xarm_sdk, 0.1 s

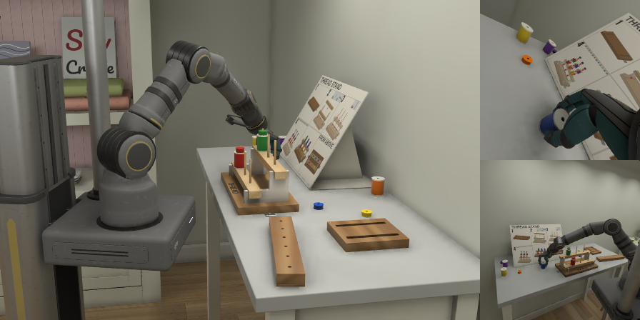R 338 494 29, 0 0 -100, 71 71 0, 30, tips 13 17 104, 20 60 106, 5 60 105. Base. Camera 455 -1139 465, -12 96 -26, 99 12 0
arm.set_servo_cartesian([338.0, 494.2, 28.6, -179.8, 0.0, 134.9])
arm.set_gripper_position(313)
arm.move_thumb(12.7, 17.5, 104.4)
arm.move_index(20.3, 59.6, 105.8)
arm.move_middle(5.3, 59.9, 105.3)
base.move(0.0, 0.0, 0.0)

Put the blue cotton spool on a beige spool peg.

arm.set_gripper_position(150)
arm.move_thumb(12.7, 18.9, 104.3)
arm.move_index(20.2, 57.5, 105.2)
arm.move_middle(5.4, 56.4, 104.9)
base.move(0.2, 0.1, 0.0)
